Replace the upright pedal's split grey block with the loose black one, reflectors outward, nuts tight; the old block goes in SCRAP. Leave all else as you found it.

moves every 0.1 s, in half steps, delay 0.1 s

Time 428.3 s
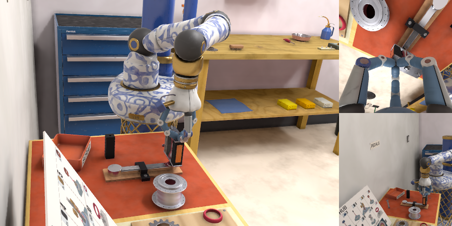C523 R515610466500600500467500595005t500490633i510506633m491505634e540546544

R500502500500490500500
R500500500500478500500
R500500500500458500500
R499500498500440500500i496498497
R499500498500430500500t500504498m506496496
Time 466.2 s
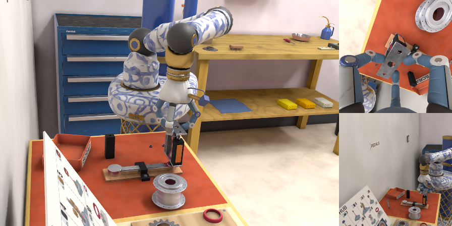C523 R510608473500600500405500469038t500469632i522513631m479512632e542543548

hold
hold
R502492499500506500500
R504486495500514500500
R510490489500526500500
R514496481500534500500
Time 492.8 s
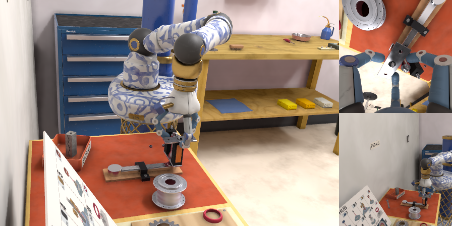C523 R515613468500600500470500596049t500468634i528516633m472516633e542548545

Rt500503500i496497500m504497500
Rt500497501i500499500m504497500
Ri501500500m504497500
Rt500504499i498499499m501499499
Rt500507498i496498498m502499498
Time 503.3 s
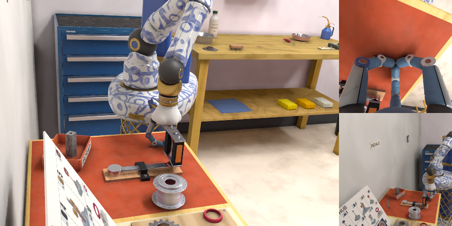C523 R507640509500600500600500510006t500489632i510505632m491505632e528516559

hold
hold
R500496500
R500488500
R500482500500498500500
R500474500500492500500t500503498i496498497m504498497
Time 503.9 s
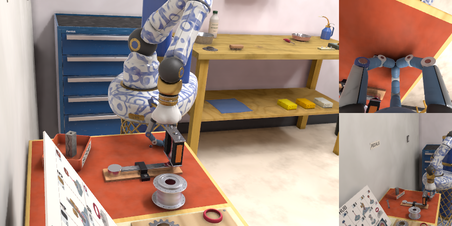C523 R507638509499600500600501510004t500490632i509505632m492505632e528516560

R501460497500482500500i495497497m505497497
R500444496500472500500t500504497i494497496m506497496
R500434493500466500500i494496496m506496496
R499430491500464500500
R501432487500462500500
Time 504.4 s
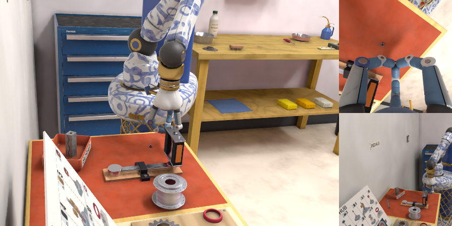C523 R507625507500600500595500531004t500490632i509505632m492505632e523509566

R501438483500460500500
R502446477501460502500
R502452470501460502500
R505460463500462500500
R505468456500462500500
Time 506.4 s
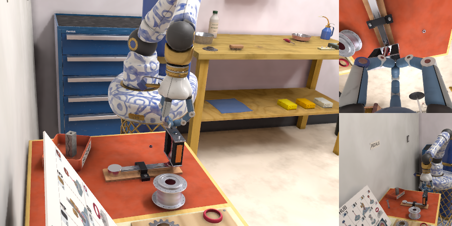C523 R510609482500600500543500590004t500490632i509505632m492505632e517511556

R500510500500502500500
R498506501500518500500
R499506498500542500500
R499506498500572500500
R499506498500596500500
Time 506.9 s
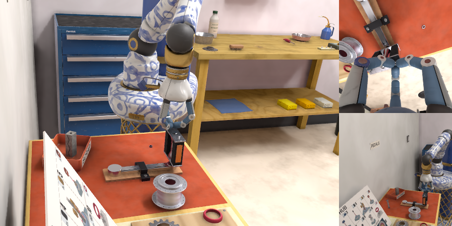C523 R511610482500600500561500579004t500489631i509505632m492505632e519513555

R497506499500610500500
R497506499500612500500
R498506501502612499500
R500506500502614499500
R500506500500612500500
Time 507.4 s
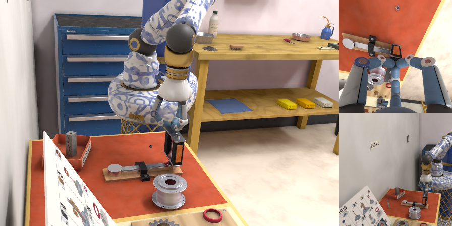C523 R510610481500600500600500494004t500490631i509505631m492505632e528518556

R500506500500612500500
R498506501499612498500
R498506501499612498500
R501506502502612499500
R501504502502614499500
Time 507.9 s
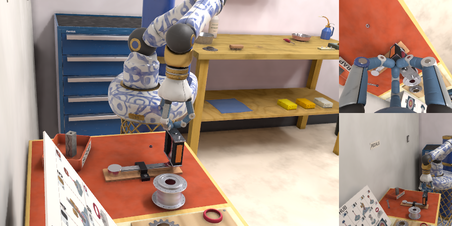C523 R510610481500600499557499418004t500490631i509505631m492505632e536526556

R501506502500612500500
R501506502500612500500
R501504502500612500500
R501504502499610498500
R503504501499614498500
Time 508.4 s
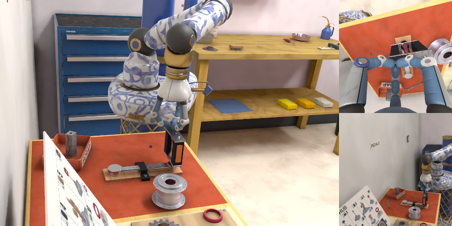C523 R510610481500600500451500413004t500490631i509505631m492505632e542534555

R503504501502612499500
R503504501502612499500
R503504501500612500500
R503504501500614500500e517538496
R502504499499612498500
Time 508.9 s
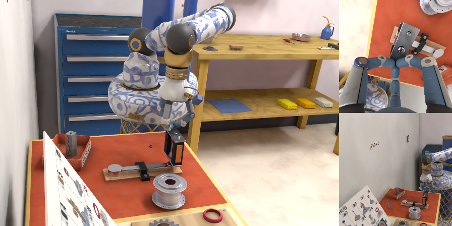C523 R510610481500600500400500495004t500490631i509505632m492505632e545541554

R502504499499612498500e504510500
R502504499500612500500
R502504499500612500500e503508498
R502504499500610500500t500503499i496497497m505497497e500500500
R500504500500592500500t500501500i498499499m502499499
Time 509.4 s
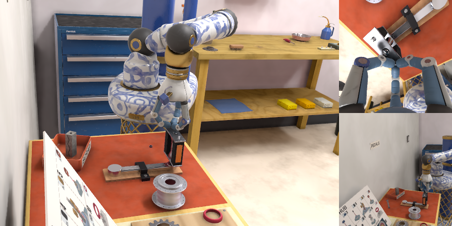C523 R510610481500600500443500582004t500490631i509505632m492505632e547546554

R499504498500562500500t500499500i501500500m499500500
R500504500500494500500t500498500i501501500m499501500
R500504500500428500500t500497500i502501500m498501500
R500502500500392500500t500497500i503502500m497502500
R500500500500386500500t500497500
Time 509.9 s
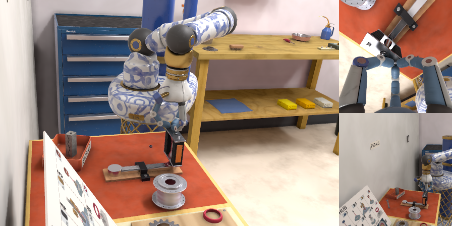C523 R510610481500600500443500582008t500487631i510506631m490505631e547544554

R500500500500384500500t500499500i502501500m498502500
R500500500501386502500m498501501
R500500500501386502500t500499501i501500501
R500498500500386500500e483472504
R500498500500386500500i501501501
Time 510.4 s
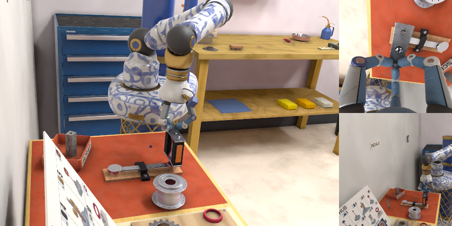C523 R510611481500600500400500492013t500485632i513507632m487507632e542535555

R500500500500384500500
R498500501500384500500
R498498501500386500500
R500498500500386500500
R500500500500386500500
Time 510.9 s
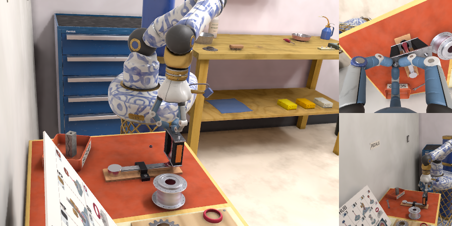C523 R510610482500600500457500410014t500485632i513508632m487507632e536527556

R498500501498386501500
R498500501499386503500
R500498500501386502500
R501498497501384502500
R499498498500386500500
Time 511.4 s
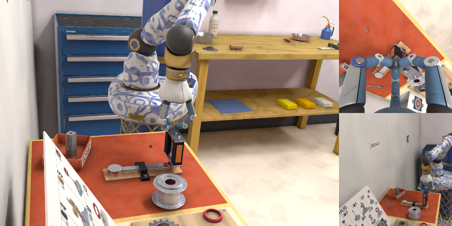C523 R510611482500600500556500417015t500485632i513508632m487507632e528519556

R500500500500386500500
R500500500500386500500
R500500500500386500500t500503500i498499500m502499500e487492499
R500498500501386502500t500505500i496497500m504498500e500500500
R501500502499390503500e506502501
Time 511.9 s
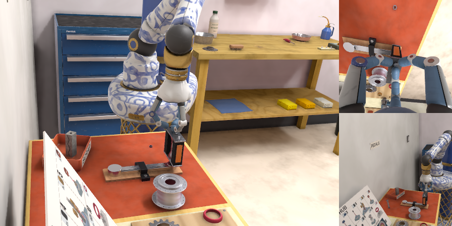C523 R510611481500600500600500507013t500486632i513508632m488507632e521514555

R500500500500406500500t500504500i496497500m504498500
R500500500500430500500t500499500i501500500m502499500
R500500500500462500500t500501498i498499498m503499498
R498500501500486500500t500503497i495497496m505497496
R498500501t500505497i494496495
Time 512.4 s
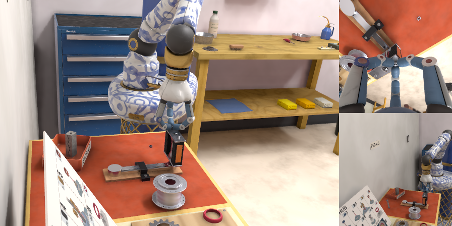C523 R511610482500600500576500565007t500488632i510506632m491505632e520513555

Rt500503498i496497497m504498497
R500500500500508500500m505498497
R500500500500548500500t500503498i496497497m505498496
R500500500500590500500m506497496
R500500500500610500500i495497497
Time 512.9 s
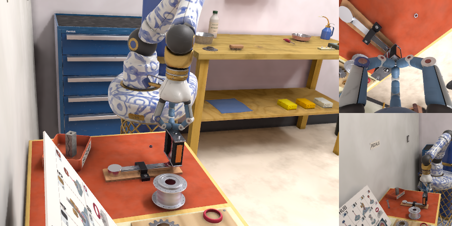C523 R510610482500600500589500547005t500490631i509506631m491505632e521514555

R499500498500614500500t500504498i494496496m507496495
R500500500499614498500t500505497i493496495m508496494
R500500500499614498500
R500500500500614500500
R500500500500616500500i493495495
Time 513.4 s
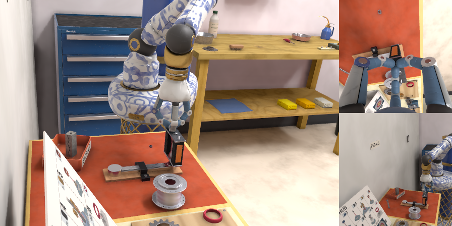C523 R510610481500600500585500447004t500490631i509506632m491505632e530520556

R500500500500614500500
R501500502499614498500
R501502502499614498500
R501502502501616497500
R500502500502616499500
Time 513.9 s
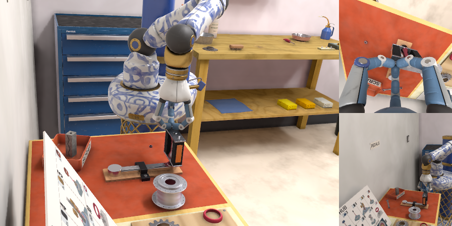C523 R510610481500600500497500400004t500490631i509505632m491505632e538528556

R500502500500614500500
R500500500500614500500
R502500499500614500500
R502502499500616500500e521538496
R500502500500614500500
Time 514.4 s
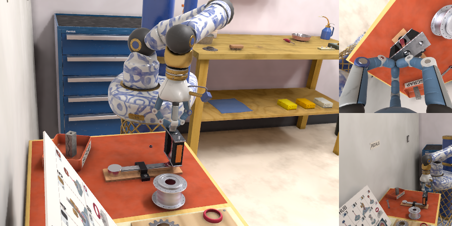C523 R510610481500600500412500452004t500490631i509505632m491505632e543537555

R500500500500614500500
R500500500500614500500
R500500500499614498500
R500500500499614498500e503506501
R500500500500614500500
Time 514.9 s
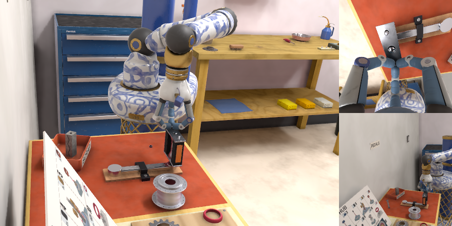C523 R510610481500600500414501551004t500490631i509505632m491505632e547545554

R500500500500612500500t500503498i495496496m506497496e503510498
R500500500500594500500t500501500i498499499m502499499
R500500500500564500500t500499500i501500500m499500500
R500500500500492500500t500499500i501501500m499501500
R500500500500426500500t500498500i502501500m498501500
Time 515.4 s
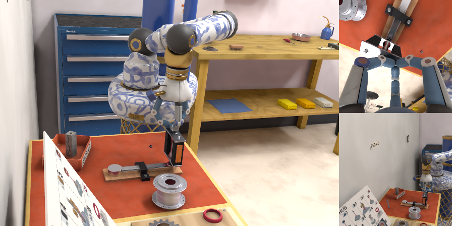C523 R510610481500600500474500597005t500489632i509506632m491505632e548547554

R500500500500392500500t500497500i503502500m497502500
R500500500501386502500t500497500
R498500501501386502500i502501500m498501500
R498500501500386500500t500498500m498501500
R500500500500384500500t500499501m498501501e484470505
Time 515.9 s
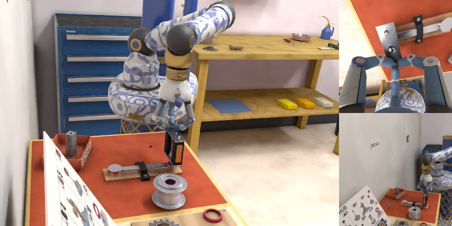C523 R510610481500600500406500533012t500486632i512508632m488507632e545539555

R500498500500386500500t500499501i501500501
R500500500500386500500
R498500501500386500500
R500500500500384500500
R500498500500386500500
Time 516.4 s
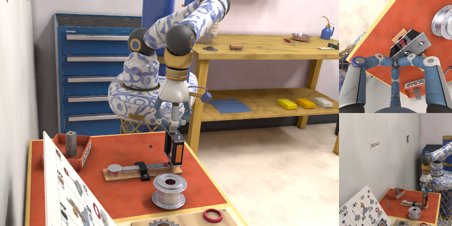C523 R510611482500600500424500435015t500485633i513508633m486507632e539531555

R500498500500386500500
R500498500500384500500
R500500500498384501500
R499500498498386501500
R500498500501386502500
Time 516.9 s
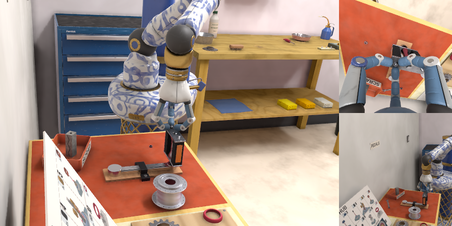C523 R510611482500600500518500402015t500485633i513508633m486507632e532522556

R500498500501386502500
R499500498500384500500
R497500499500388500500
R500498500501386502500
R501498502499384503500t500503500i497499500m502499500e484488501
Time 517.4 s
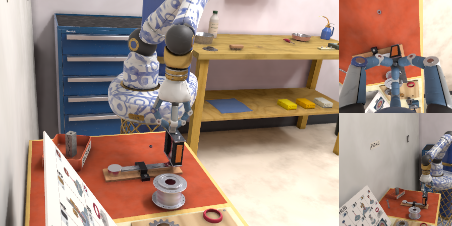C523 R510611481500600500594500466015t500485633i513507633m486507632e523516555

R501500502500386500500t500505500i496498500m504498500e497496502
R501500502500390500500t500505500i495497500
R500500500500406500500t500505500i495497500m504498500e490494499
R500500500500430500500t500499500i500500499m504498500e504502502
R500502500501464502500t500501499i498498498m502499499
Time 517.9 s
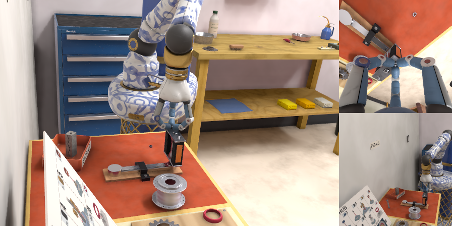C523 R510610482500600500583500556006t500489633i509506634m490506633e520513555

R500502500500500500500t500504497i495496496m505498496
R498500501500550500500t500507495i492494494m507497494
R500500500500590500500t500505497i493496496m505497496
R500500500500610500500t500505497i493496495m507496495
R500500500499614498500i493495495
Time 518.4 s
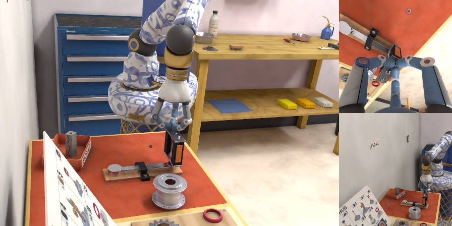C523 R510610482500600500597500526005t500490632i508505632m491505632e524516555

R499500498500616500500t500506496i492494494m509496494
R499500498500614500500
R500500500500614500500
R500500500499614498500e525524498
R500500500499612498500
